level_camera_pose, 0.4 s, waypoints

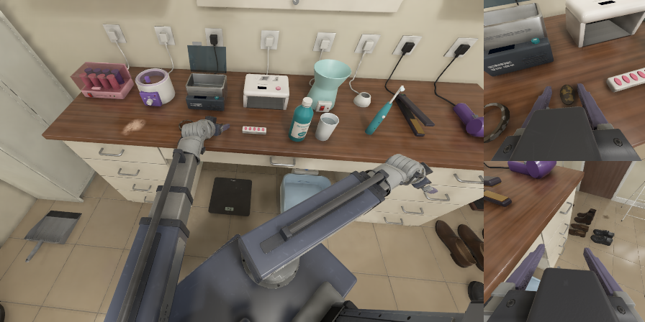R 622 592 348, 79 59 19, 24 0 -97, 80. L -91 592 617, 25 59 77, 95 0 -30, 52. Camera 610, 0 81 58, 100 0 0
R656648337579559519524500403080 L477648404525559577595500470052

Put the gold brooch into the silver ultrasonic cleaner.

R655650337579559519524500403080 L477650404
